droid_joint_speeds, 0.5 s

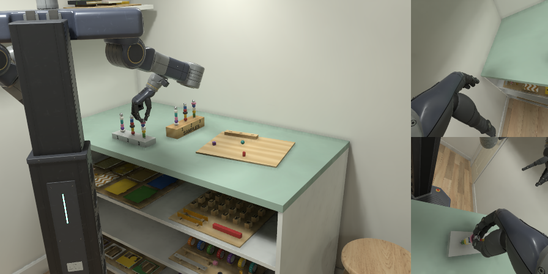R joints 52 66 -87 65 104 -86 -96, 477 -250 122, 0 0 -100, -27 96 0, 8, tips 15 36 124, 24 58 125, 7 58 125, -9 41 58, -21 40 52. L joints -44 40 52 112 -24 -98 -24, 495 182 246, 0 0 -100, -100 0 0, 96, tips 15 12 123, 21 -106 124, 4 -106 125, -13 -107 122, -28 -104 102. Torso joints 662. Base. Camera -1255 -245 683, 92 -15 -36, -17 -98 -2

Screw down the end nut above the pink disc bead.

[0.33, -0.10, -0.07, 0.40, -0.16, 0.43, 0.73, 1.00, 0.003, 0.000, 0.000, 0.000, 0.000, 0.000, 0.000, 0.000, 0.000, -0.001, 0.006, -0.004, 0.000, 0.000, 0.000, 0.01, 0.01, 0.00, 0.00, 0.00, 0.00, 0.00, 0.00, 0.000, 0.000, 0.000, 0.000, 0.000, 0.000, 0.000, 0.000, 0.000, 0.000, 0.000, 0.000, 0.000, 0.000, 0.000, -0.001, 0.000, 0.000, 0.000]
